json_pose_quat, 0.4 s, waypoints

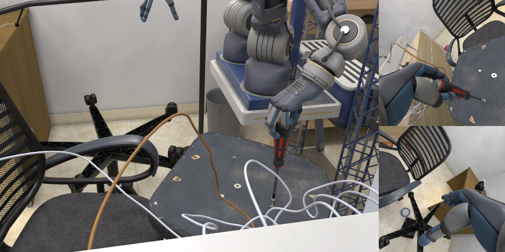R 521 7 951, 0 0 -100, 100 0 0, 81, tips 13 -10 103, 18 89 104, 3 90 105, -11 90 102. L 338 581 868, 4 2 -100, -97 -24 -4, 21, tips 14 -20 104, 21 -53 105, 6 -55 105, -8 -36 47. Camera 650 1224 1289, -16 -84 -51, -98 18 1
{"right": {"position": [0.521, 0.007, 0.951], "rotation": [0.000, -0.707, -0.707, 0.001], "gripper": 0.081, "thumb": [0.013, -0.010, 0.103], "index": [0.018, 0.089, 0.104], "middle": [0.003, 0.090, 0.105], "ring": [-0.011, 0.090, 0.102]}, "left": {"position": [0.338, 0.581, 0.868], "rotation": [0.021, -0.786, 0.618, -0.007], "gripper": 0.021, "thumb": [0.014, -0.020, 0.104], "index": [0.021, -0.053, 0.105], "middle": [0.006, -0.055, 0.105], "ring": [-0.008, -0.036, 0.047]}}

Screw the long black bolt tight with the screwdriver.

{"right": {"position": [0.521, 0.008, 0.951], "rotation": [0.000, -0.707, -0.707, 0.000]}, "left": {"position": [0.337, 0.579, 0.867], "rotation": [0.013, -0.418, 0.908, -0.020], "gripper": 0.007, "thumb": [0.014, -0.042, 0.097], "index": [0.019, -0.047, 0.103], "middle": [0.005, -0.041, 0.098]}}
